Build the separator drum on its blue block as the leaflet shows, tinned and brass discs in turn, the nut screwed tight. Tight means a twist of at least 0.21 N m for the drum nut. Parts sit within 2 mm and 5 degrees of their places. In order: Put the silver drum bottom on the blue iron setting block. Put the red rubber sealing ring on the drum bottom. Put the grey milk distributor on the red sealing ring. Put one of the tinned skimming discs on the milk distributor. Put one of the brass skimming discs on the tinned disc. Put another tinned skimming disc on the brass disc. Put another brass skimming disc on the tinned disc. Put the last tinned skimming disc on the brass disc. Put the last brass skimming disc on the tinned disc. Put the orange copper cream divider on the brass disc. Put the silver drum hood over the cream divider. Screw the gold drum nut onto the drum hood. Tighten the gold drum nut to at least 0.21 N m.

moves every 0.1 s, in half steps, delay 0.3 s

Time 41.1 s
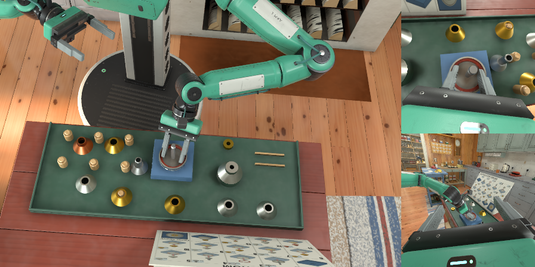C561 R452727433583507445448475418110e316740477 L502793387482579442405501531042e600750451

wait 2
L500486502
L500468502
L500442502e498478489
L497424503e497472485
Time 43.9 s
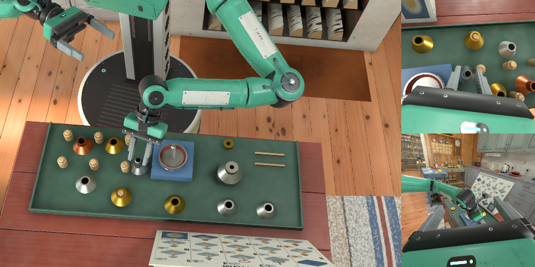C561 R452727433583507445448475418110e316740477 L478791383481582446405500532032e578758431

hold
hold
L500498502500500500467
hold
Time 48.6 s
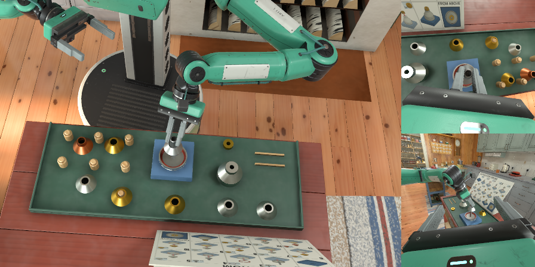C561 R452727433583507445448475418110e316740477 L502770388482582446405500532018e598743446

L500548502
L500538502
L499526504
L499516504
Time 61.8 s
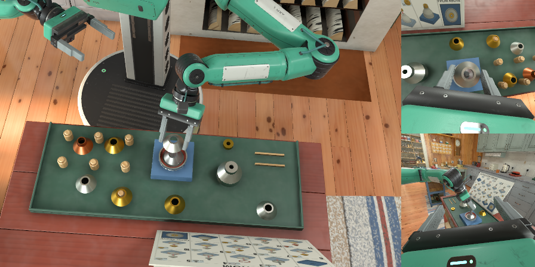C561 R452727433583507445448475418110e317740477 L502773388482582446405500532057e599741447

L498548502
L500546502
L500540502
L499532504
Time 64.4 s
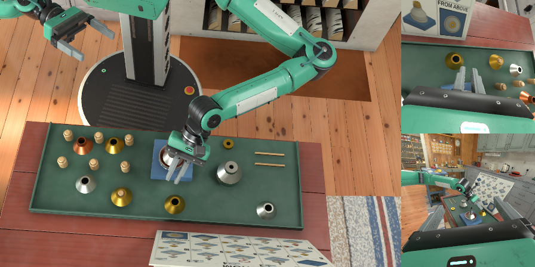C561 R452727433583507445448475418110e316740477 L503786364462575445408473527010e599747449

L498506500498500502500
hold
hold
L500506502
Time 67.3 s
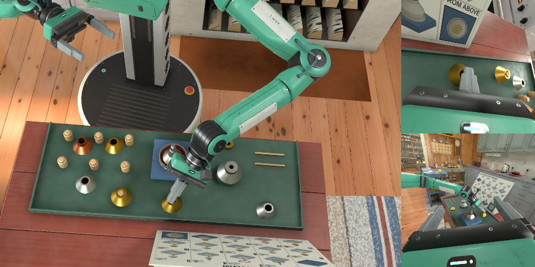C561 R452727433583507445448475418110e316740477 L502796356455569443411462525000e597752448

L497490505500528500500
L496492507498526500500
L496496507498522500500
L494504507500514500500
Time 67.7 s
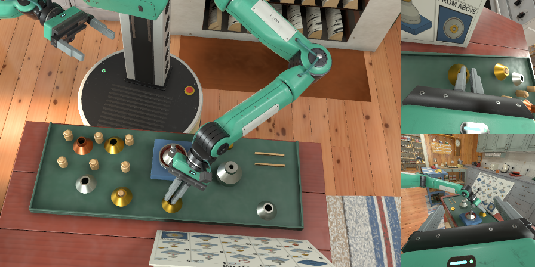C561 R452727433583507445448475418110e316740477 L501796356450569448413462533010e597751448

L492512507500508500500
L492516507
L495512505
L497506503
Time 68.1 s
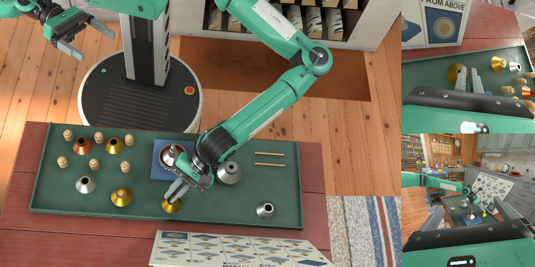C561 R452727433583507445448475418110e316740477 L501795357443569456420463546010e598750448

hold
hold
L497502503502500500490
hold
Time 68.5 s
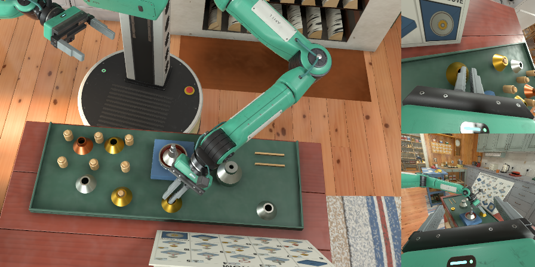C561 R452727433583507445448475418110e317740477 L500798358442569456420463547010e597751448

hold
hold
hold
L500500502
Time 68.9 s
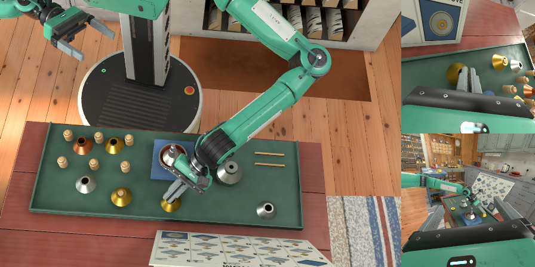C561 R452727433583507445448475418110e317740477 L500798358442568456420462547005e597752448

L500498502
L500496502
L500492502
L500490502
L500488502
L499494504
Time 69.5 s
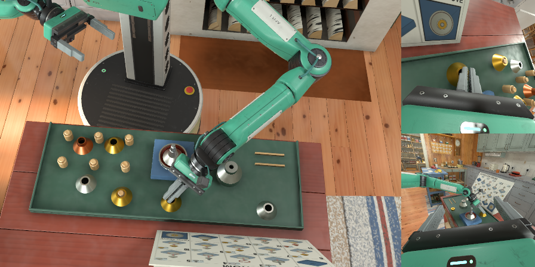C561 R452727433583507445448475418110e316740477 L500798358442569457420462547004e597751448

hold
hold
hold
L500496502500494500510
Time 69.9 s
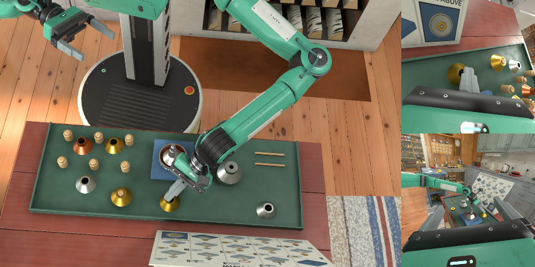C561 R452727433583507445448475418110e316740477 L500796358442569457420462547000e597751448

L500494500500486500500
L500492500500476500500
L500490498500472500500
L498490500498474500500
L498496502498478500500
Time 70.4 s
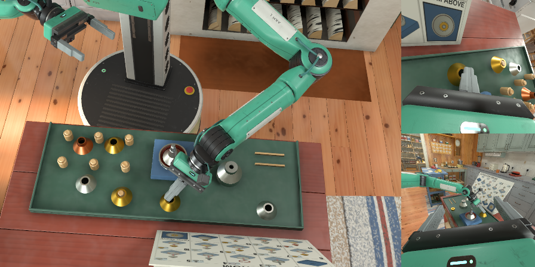C561 R452727433583507445448475418110e316740477 L500796358445569453417462542000e597751448

L493506503500486500500
L491514504500492500500
L491516504
L493514505
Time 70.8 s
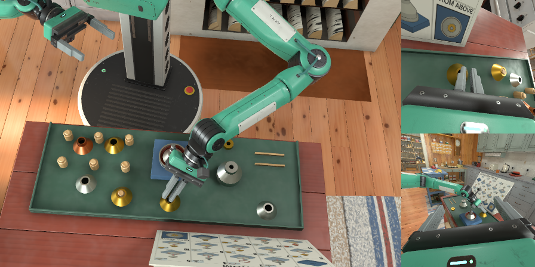C561 R452727433583507445448475418110e317740477 L500795357454569444411462527010e597752448

hold
hold
hold
L500502502500500498490
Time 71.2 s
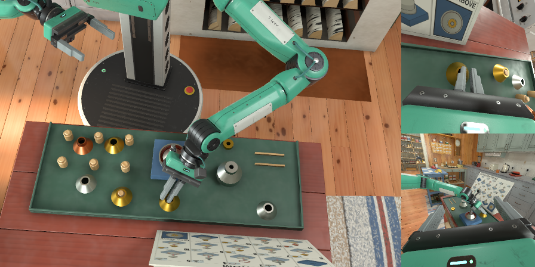C561 R452727433583507445448475418110e317740477 L498798358455568443411462525010e596754447

hold
hold
hold
hold
L500500502
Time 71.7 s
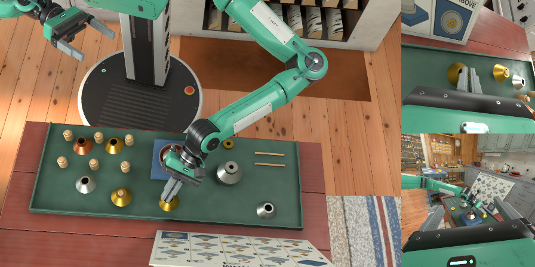C561 R452727433583507445448475418110e317740477 L498798358455568442411463525004e596755447

L500498502
L500496502
L500492502
L500490502
L500488502
L500490502
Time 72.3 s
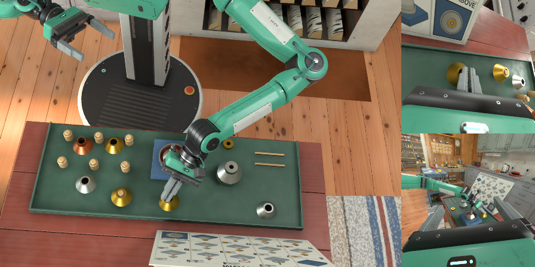C561 R452727433583507445448475418110e316740477 L498797358455569443411463525004e596755447

hold
hold
hold
L509486506
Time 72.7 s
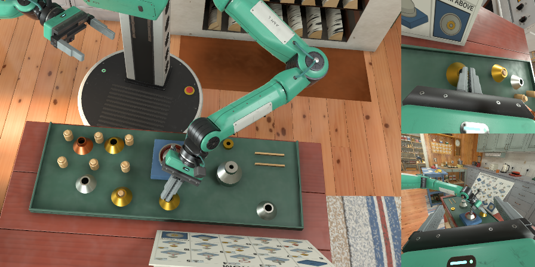C561 R452727433583507445448475418110e316740477 L498796358456569443410463525004e596754447

L522470513500496502500
L548454525499486504500
L570448536499476504500
L587448542499470504500
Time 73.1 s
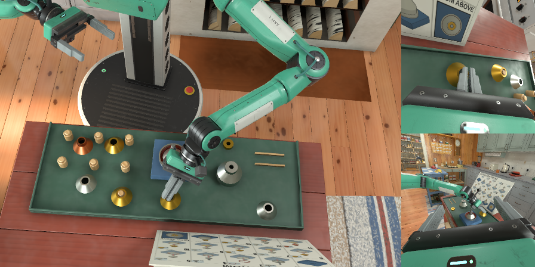C561 R452727433583507445448475418110e316740477 L500794358456569442410463524004e596753447

L593452543499470506500
L596460546499470506500
L596468548499470504500
L591480544499472504500
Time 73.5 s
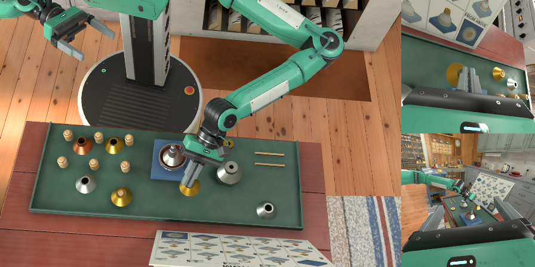C561 R452727433583507445448475418110e317740477 L515784365464567435409460509004e605746458

L581494540499476504500
L561512530501482504500
L538526521500488502500
L518528510500492500500
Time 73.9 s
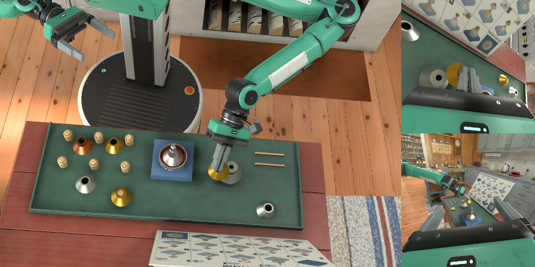C561 R452727433583507445448475418110e316740477 L535779374476565428411456490004e615731475

L505520505
L500510502
L500502502500500500510
L500498502500500500506
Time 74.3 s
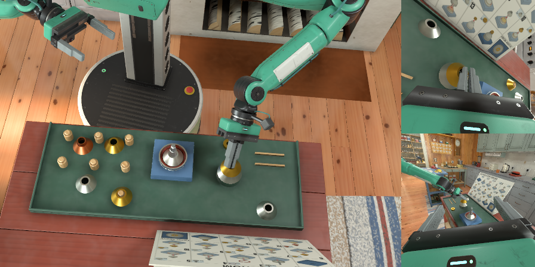C561 R452727433583507445448475418110e316740477 L542784378481565426412455483004e617724481

hold
hold
hold
L498490502
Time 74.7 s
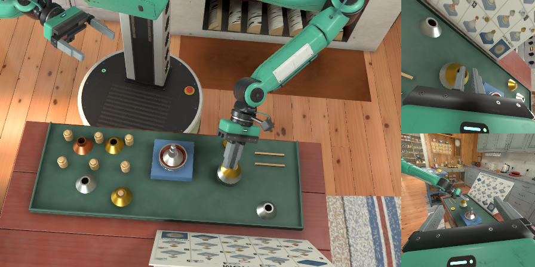C561 R452727433583507445448475418110e316740477 L542785378481565426412455483010e617725481

L500482502501500496500
L502484502507502485500
L503492505513502476500
L503498505517504469500
L505498505517504467500
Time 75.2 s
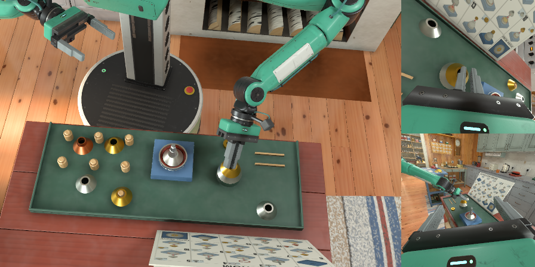C561 R453727433583507445448475418110e316740477 L542783378482565427412456483010e617725481

L505496503518502465500
L505496503518502465540e482534451
L506498501514502472540
L504498501511502480540
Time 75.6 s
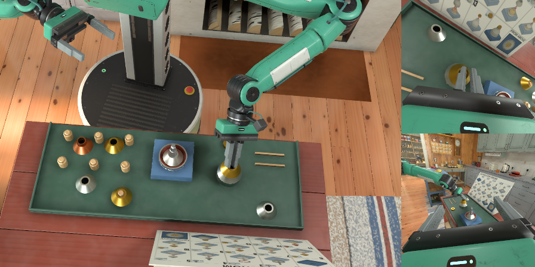C561 R452727433583507445448475418110e316740477 L543783378494576435405477481010e615730476

L502500502506500489533
hold
hold
hold
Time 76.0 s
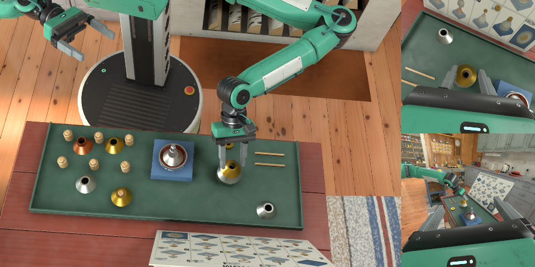C561 R452727433583507445448475418110e317740477 L545783378509582443402498481053e612735468

hold
L500498502501500504500
L501500504505500507500
L501508504505500507500
L499516504505500505500
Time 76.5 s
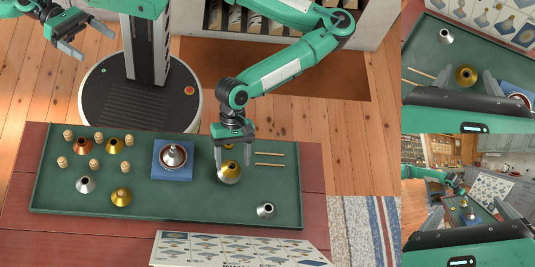C561 R452727433583507445448475418110e316740477 L545783378511582444402500481068e612736467

L498526502
L498530502
L498524502
L500514502
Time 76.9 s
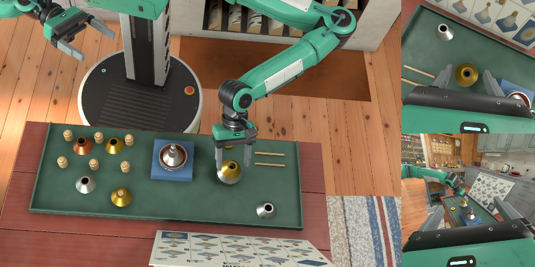C561 R452727433583507445448475418110e316740477 L545785379507585447402496481068e612735468

L500504502
hold
hold
L500498502500500502460
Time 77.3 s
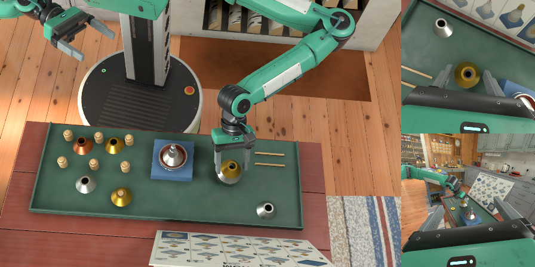C561 R452727433583507445448475418110e316740477 L545790378507585447402496481068e612737468

L500498502500500502460
L500498502500500500460
L497498503500500500490
L497496503500500500490
L500496502500500500490
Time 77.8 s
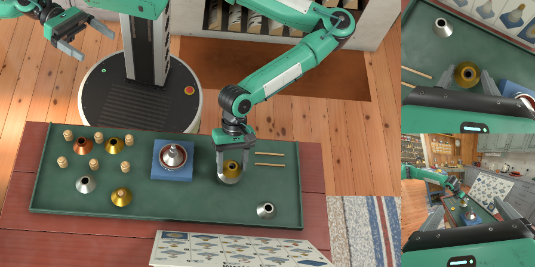C561 R452727433583507445448475418110e316740477 L545790378506585447402495481057e612736468

L500498502
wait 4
L500484502
L498470502
L491458504498504500500
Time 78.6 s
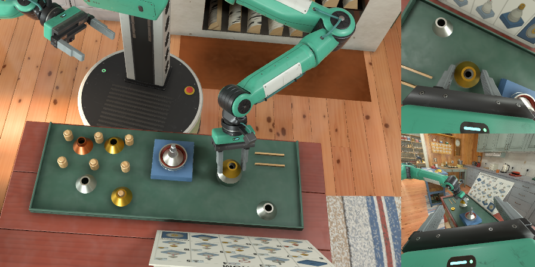C561 R452727433583507445448475418110e316740477 L545790379506585448402495481057e612736468

L478454507498508498500
L452452512498516498500
L427452517497526497500
L409454521497532497500
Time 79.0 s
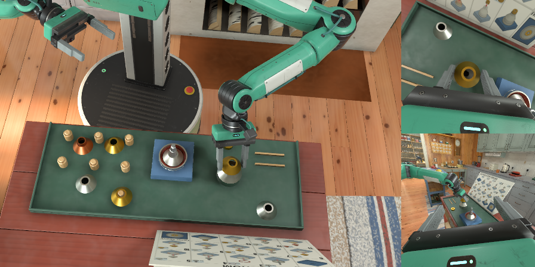C561 R453727433583507445448475418110e316740477 L544785379505585447402495483057e612735468

L403456524497536497500
L400464525497536497500
L400470525497534497500e463522443
L405482524497532497500
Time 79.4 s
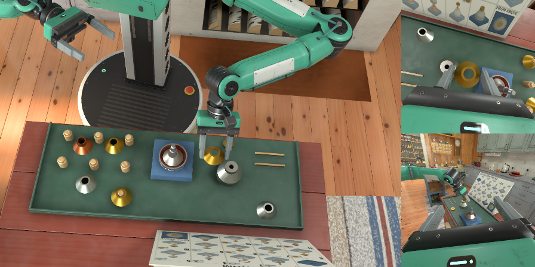C561 R452727433583507445448475418110e316740477 L528775382497584445400497502057e609738462

L418492521497528497500
L444506514498518500500
L471512510498510500500
L490510506
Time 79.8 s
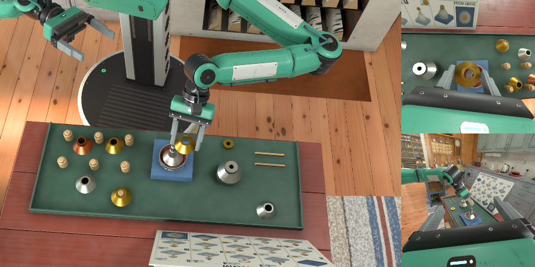C561 R452727433583507445448475418110e317740477 L508770387485583446403500526057e602743451

hold
hold
hold
L498510500502500500500
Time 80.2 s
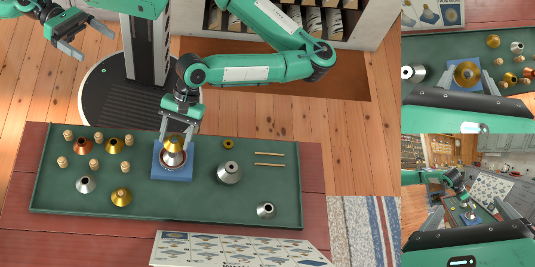C561 R452727433583507445448475418110e317740477 L502772388482582446405501532057e598746447

L498524500
L498538502
L498544502
L500548502
L499548504
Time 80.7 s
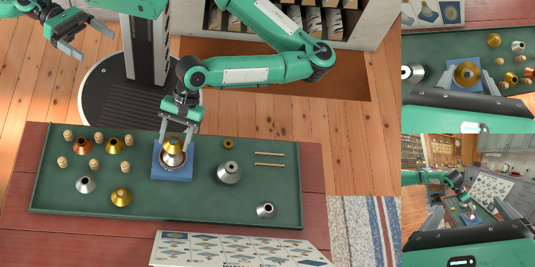C561 R452727433583507445448475418110e316740477 L502775388482583447405500532057e598747447

L500540502
L500530502500500502500
L500520502
L500512502
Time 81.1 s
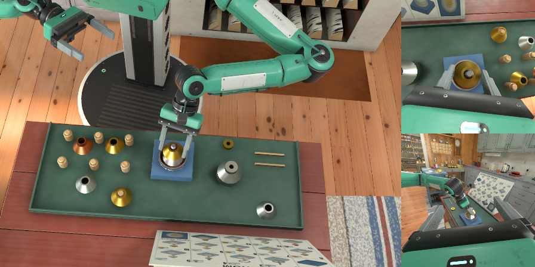C561 R452727433583507445448475418110e316740477 L502785388482583447405500532057e599750449

L500506502
L500502502500500498510
L500498502500500498507
hold
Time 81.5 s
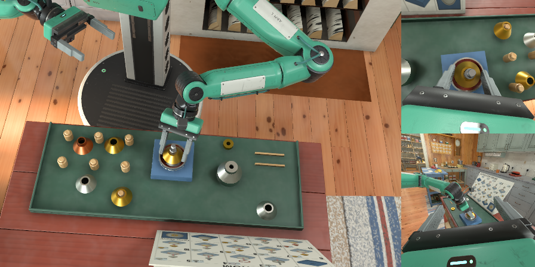C561 R452727433583507445448475418110e316740477 L502790388481582447405499532057e599752450

hold
hold
hold
L499484504
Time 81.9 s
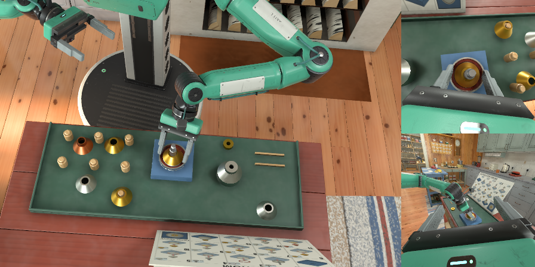C561 R452727433583507445448475418110e316740477 L502791387482583447405500532064e599752450

L497466503
L496446501500502502500e498480489
L488434497501502504500e494480482
L469440491501502506500e478492469
L444456486502504511500
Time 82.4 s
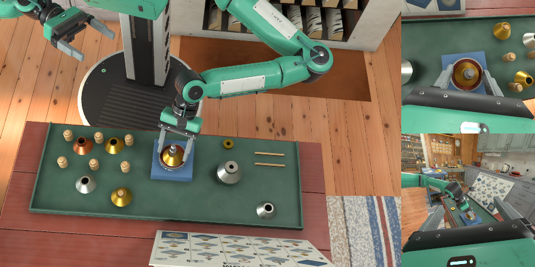C561 R452727433583507445448475418110e316740477 L502788388482583447405500532064e599751450

L419480478501506515500
L403498475500508518495
L397512473500508518500
L397520475502508519481
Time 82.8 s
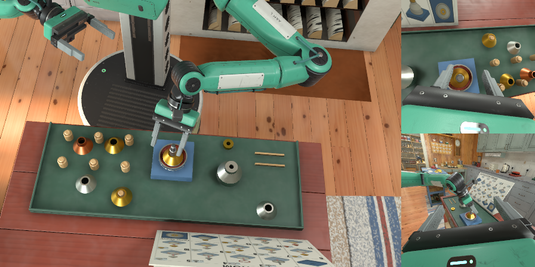C561 R452727433583507445448475418110e317740477 L496776386477582448406495534064e595749444

L397526475502508519500e433540461
L397530473502508521481
L399534474500508520500
L403538475500508518488
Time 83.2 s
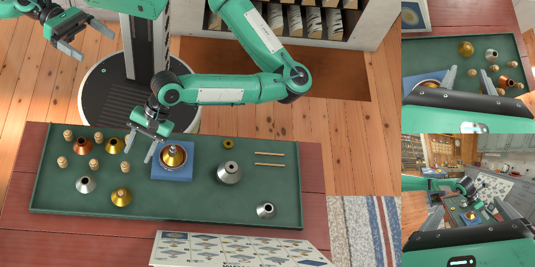C561 R452727433583507445448475418110e317740477 L475778380463579451410483539040e581758434

L407538476500508518500
L413536479500506518500
L436528486499504512500
L459518489499502506500
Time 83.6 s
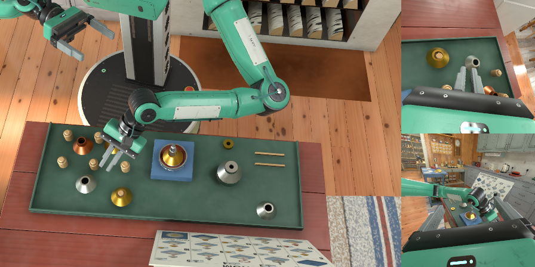C561 R452727433583507445448475418110e317740477 L454786374450574454415470544009e567767428

L483508494
hold
hold
L502498502
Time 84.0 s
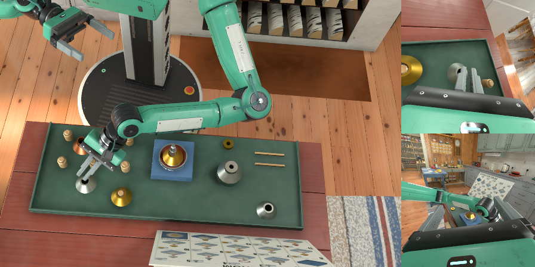C561 R452727433583507445448475418110e317740477 L440792370443569456420463546009e556773426

hold
L500504502
L500512500
L500518502e500502502
L495520505
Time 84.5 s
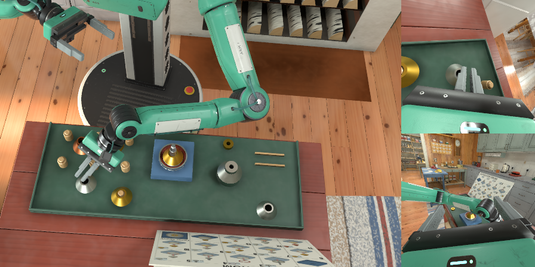C561 R452727433583507445448475418110e317740477 L439793370442569456420462546009e556774426

L494518507
L494512507
L497506503
L500502502
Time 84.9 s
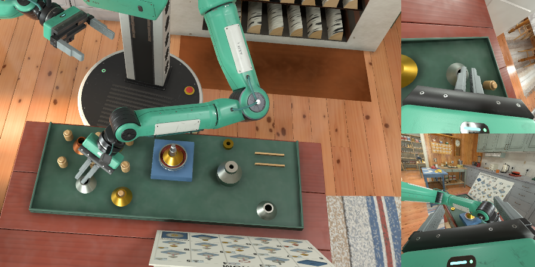C561 R452727433583507445448475418110e317740477 L438797370442569456420463546009e556774426

hold
L502502502502500500491
hold
hold
hold
